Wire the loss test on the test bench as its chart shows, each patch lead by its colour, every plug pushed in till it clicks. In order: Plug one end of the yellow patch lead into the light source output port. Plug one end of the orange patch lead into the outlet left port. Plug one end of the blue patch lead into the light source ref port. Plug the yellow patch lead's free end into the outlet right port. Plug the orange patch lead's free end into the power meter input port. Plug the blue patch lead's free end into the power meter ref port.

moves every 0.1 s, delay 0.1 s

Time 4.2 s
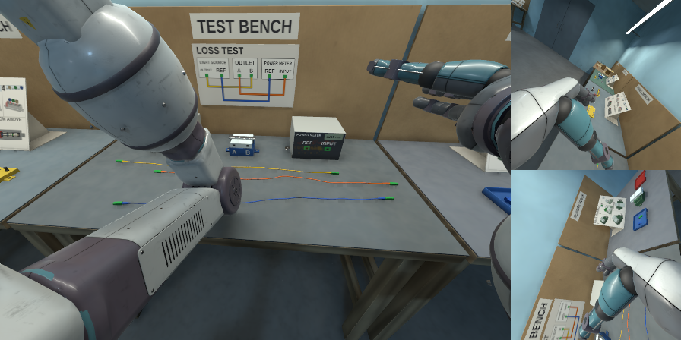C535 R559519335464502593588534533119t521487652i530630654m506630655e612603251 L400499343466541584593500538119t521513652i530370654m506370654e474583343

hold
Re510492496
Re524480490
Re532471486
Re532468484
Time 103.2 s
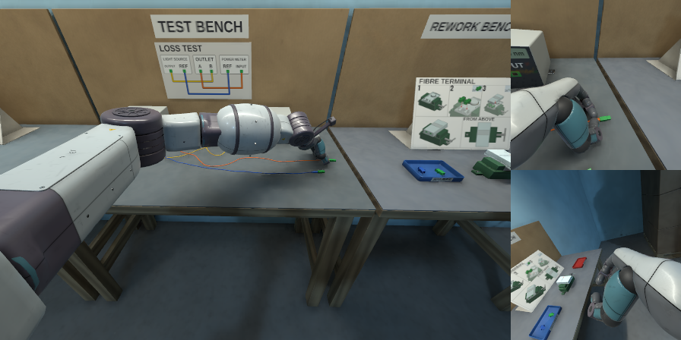C535 R658542304505564576600500493009t524537633i526579635m509554592e652529155 L568610424558581492499491400000t524453632i528432635m509446586e432552353

L499494500500499500500
L499488500500497500500m500500496
L497484500500494501500
L496482500500490502500
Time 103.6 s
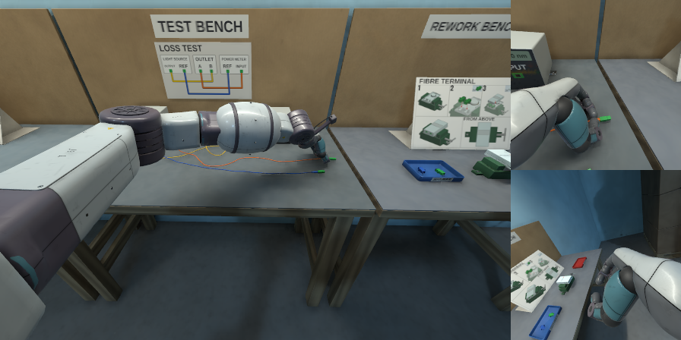C535 R658542304505564576600500493009t524537633i526579635m509554592e652529154 L567607424558581494502491400000t524453633i528432635m509445581e431550354

L493482499500486502500m500499498
L490484499500483502500
L485488501500482503500
L482493502500481503500
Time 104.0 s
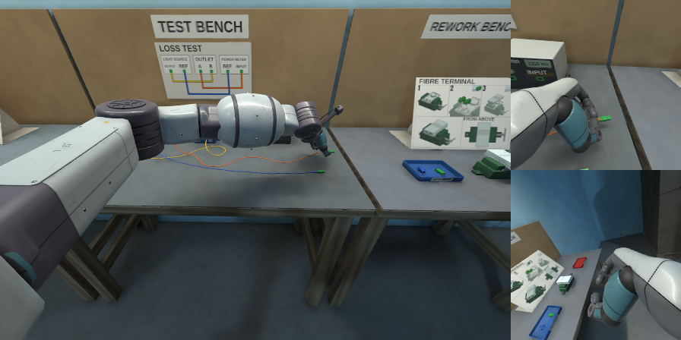C535 R658542304505564576600500493009t524537633i526579635m509554592e652529155 L564600424557582504521491403000t524453633i528432635m509445579e431547354

L481498501500481503500
L480501501500482503500e505494501
L480501501499482504500
L480500502499481504500
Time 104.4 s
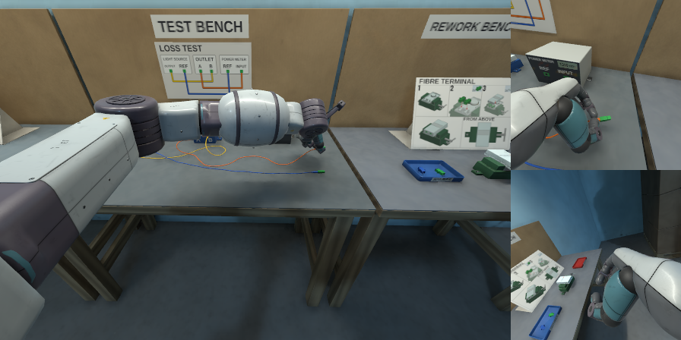C535 R658542304505564576600500493009t524537633i526579635m509554592e652529154 L555598425551584519547492412000t524453633i528432635m509444579e432545354

L480499502500481503500
L480500502500482503500
L480501502499482504500
L480501502499481504500
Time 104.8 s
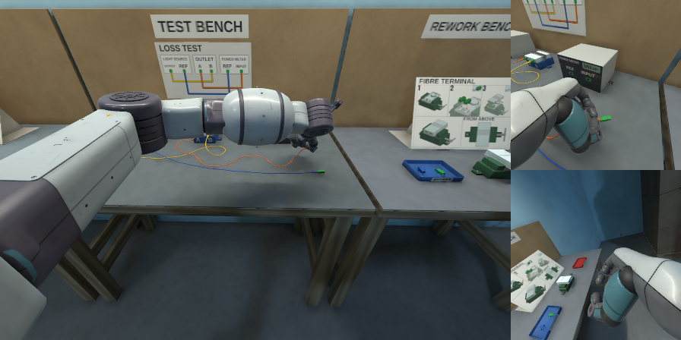C535 R658541304505564576600500493009t524537633i526579635m509554592e652529155 L546598426541585532569493428000t524452633i528432635m509444579e434544354

L480500502499481503500
L481500503500481503500
L481501503500481503500
L481501502499481504500
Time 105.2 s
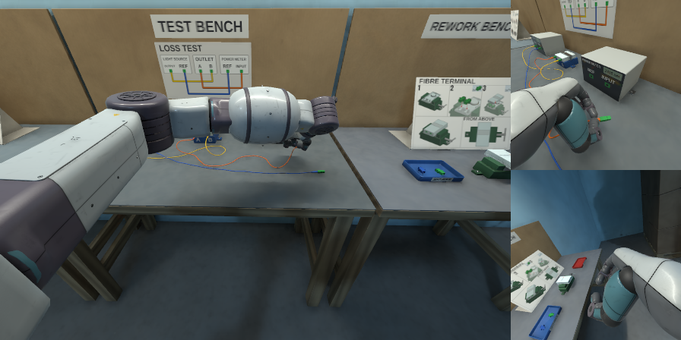C535 R658541304505564576600500493009t524537633i526579635m509554592e652529155 L535598428527587542588495453000t524452633i528432636m509444579e440544355

L480500503499481504500
L481500504499482503500e516493501
L484502509499483503500e518487500
L487502516500484503500e523485499
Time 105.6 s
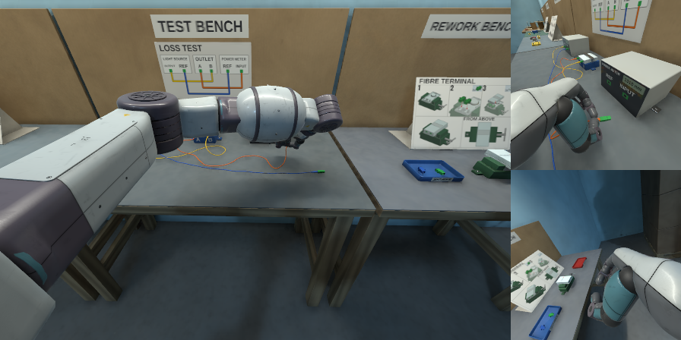C535 R658541304505564576600500493009t524537633i526579635m509554592e652529155 L526597429511588546598498479000t524452633i528432636m509444579e446541355

L492503525500487502500e527487498
L496504530500490502500
L499504526500493502500
L500504519500496501500
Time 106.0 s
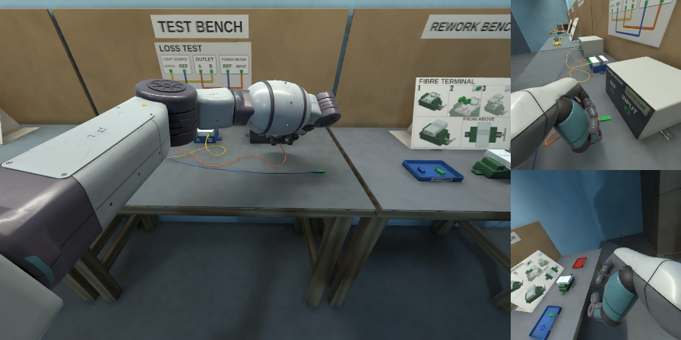C535 R658541304506564576600500493009t524537633i526579635m509554592e652529155 L523599439501588547600501496000t524452633i528432636m509444579e455538354

L500501511500498500500
hold
hold
hold
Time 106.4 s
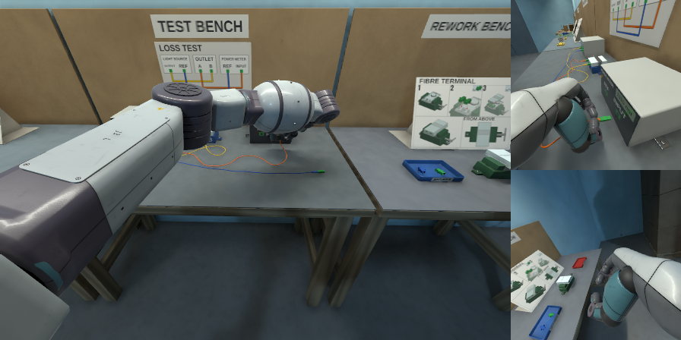C535 R658541304505564576600500493009t524537633i526579635m509554592e652529155 L522600444499589546600501500000t524452633i528432636m509444579e461540353

hold
hold
hold
L500500501503499499500
L501500501505499497500
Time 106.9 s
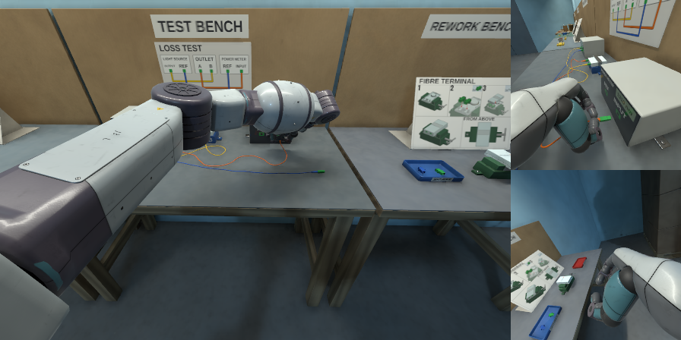C535 R658541304505564576600500493009t524537633i526579635m509554592e652529155 L522600444499588547600501500000t524452633i528432636m509444579e460540353

L501500501507499495500
L501500501509498494500
L500500502508498495500
L500500501505499497500
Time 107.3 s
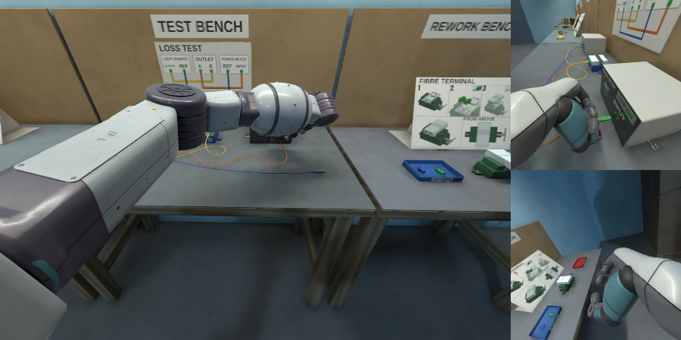C535 R658541304505564576600500493009t524537633i526579635m509554592e652529154 L523599445504582557600494502000t524452633i528432636m509444579e456541354

L500500501503499498500
L500500500501500499500
L500500500
hold
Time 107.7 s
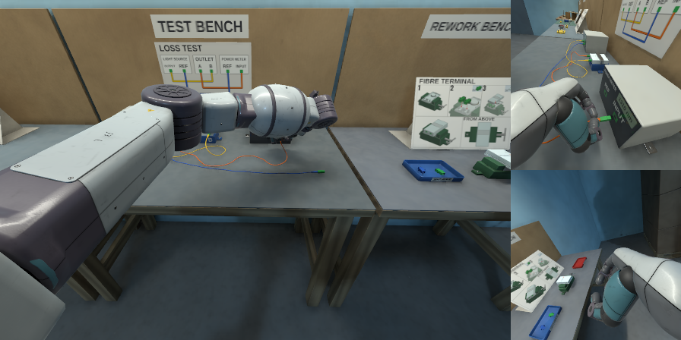C535 R658541304505564576600500493009t524537633i526579635m509554592e652529154 L523599446505580560600492503000t524452633i528432636m509444579e455541354

hold
Lt500494498i501507496
hold
hold
hold
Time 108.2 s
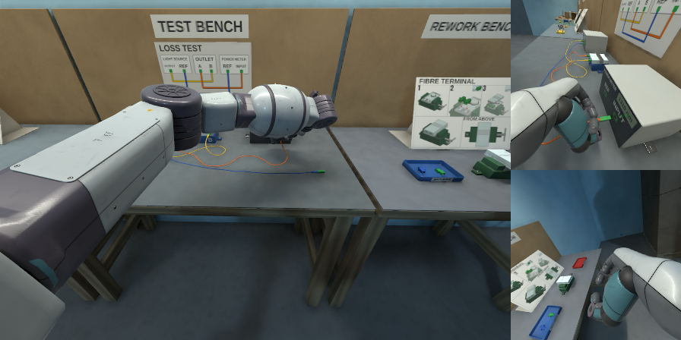C535 R658541304505564576600500493009t524537633i526579635m509554592e652529155 L523599446505580560600492503000t524453633i527432635m509444579e455541354

hold
L500499504499500498500
L500499507499500496500
L499499507
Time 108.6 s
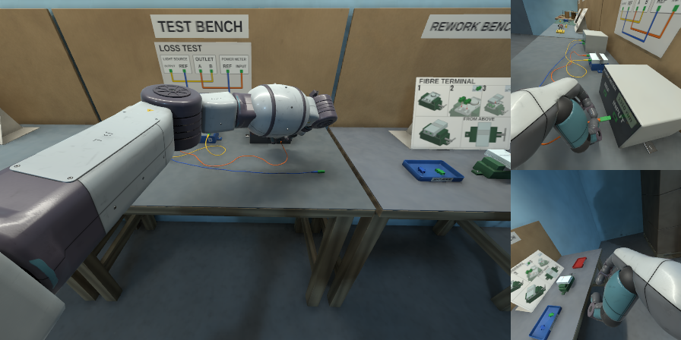C535 R658541304505564576600500493009t524537633i526579635m509554592e652529155 L523599446506580560600490503000t524453633i527432635m509444579e455541354

L499500506499500499500
L500500505
L501501504
hold
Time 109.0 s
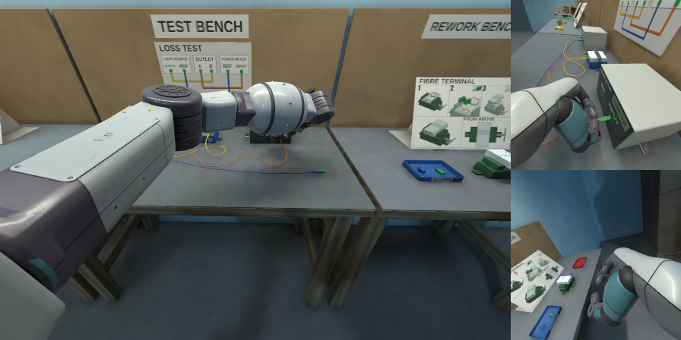C535 R658541304505564576600500493009t524537633i526579635m509554592e652529155 L523599449508581558599488503000t523453634i527432635m509444579e456541354

L500501503
hold
hold
L499500501
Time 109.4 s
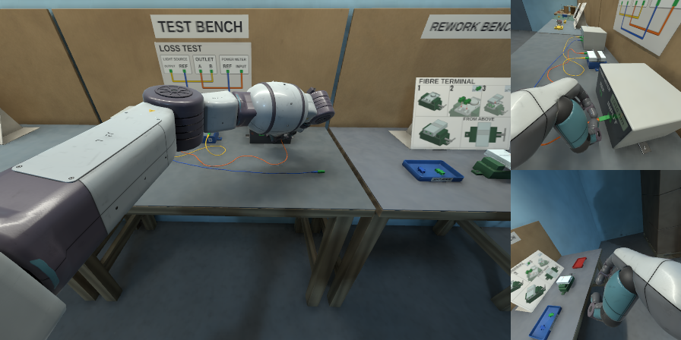C535 R658541304505564576600500493009t524537633i526579635m509554592e652529155 L523599449508581558599488503000t523453634i527432635m509444579e456541354

hold
hold
L500501499
L500500496t503493496i501506497
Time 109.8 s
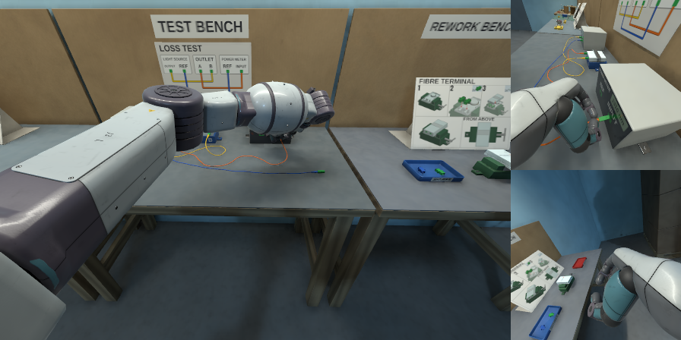C535 R658541304505564576600500493009t524537633i526579635m509554592e652529155 L523599449508581559599488503000t523453634i527432635m509444579e456541354

L500500494
L500500495
L499500497
hold
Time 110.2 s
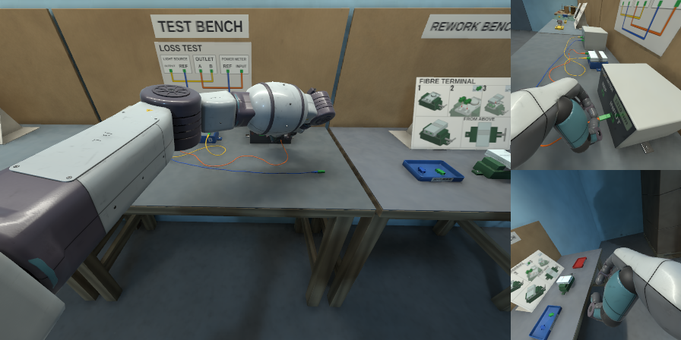C535 R658541304505564576600500493009t524537633i526579635m509554592e652529155 L523599447508581559599488503000t524453633i527432636m509444579e455541354

hold
hold
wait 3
L500500500498501499500
L500500499495503497500
